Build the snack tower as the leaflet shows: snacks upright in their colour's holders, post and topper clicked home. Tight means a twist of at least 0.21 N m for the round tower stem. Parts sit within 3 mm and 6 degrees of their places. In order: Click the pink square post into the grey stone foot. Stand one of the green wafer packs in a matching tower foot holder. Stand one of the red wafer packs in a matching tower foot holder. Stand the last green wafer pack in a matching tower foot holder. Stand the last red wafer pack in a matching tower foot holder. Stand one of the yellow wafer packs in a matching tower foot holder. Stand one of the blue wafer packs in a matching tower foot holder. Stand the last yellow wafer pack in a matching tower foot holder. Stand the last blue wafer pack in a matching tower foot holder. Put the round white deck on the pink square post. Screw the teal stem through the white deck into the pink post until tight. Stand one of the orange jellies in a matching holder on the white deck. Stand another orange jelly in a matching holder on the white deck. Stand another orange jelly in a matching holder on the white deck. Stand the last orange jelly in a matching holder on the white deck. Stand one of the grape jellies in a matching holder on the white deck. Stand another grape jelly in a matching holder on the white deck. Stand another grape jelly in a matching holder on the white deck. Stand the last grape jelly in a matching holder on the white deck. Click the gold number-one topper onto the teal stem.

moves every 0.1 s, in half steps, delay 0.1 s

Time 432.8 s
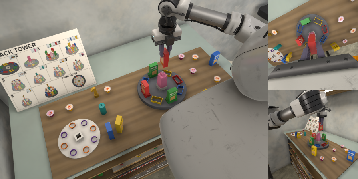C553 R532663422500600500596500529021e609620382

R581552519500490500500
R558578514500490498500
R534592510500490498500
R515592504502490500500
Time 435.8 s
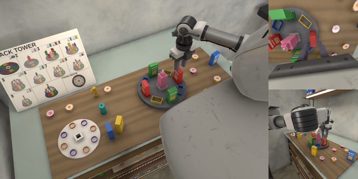C553 R549687424500600500581500558034e623637373

R529476464500438500500
R533492459500438500500
R535504459500436500500
R535514459498436500500e530492450
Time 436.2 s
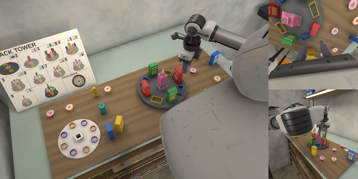C553 R556682416500600501546499589044e628637366

R535520459498436500500e529494448
R535522459500438500500e528514450
R535524459500438500500e526530452
R535524459500436500500
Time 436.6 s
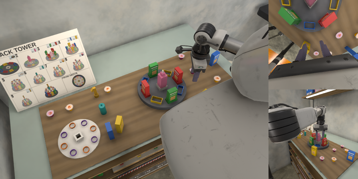C553 R564687407500600501499499600044e635639355

R533522459500436500500
R533524461498438498500
R530522466498444498500
R524518471500452500500e514506454
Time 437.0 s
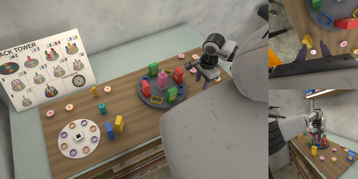C553 R571692398500600500454500589044e640646344

R519512477500466500500e511486460
R514508484500482500500e506480471
R507506491e500484486
Re499496496
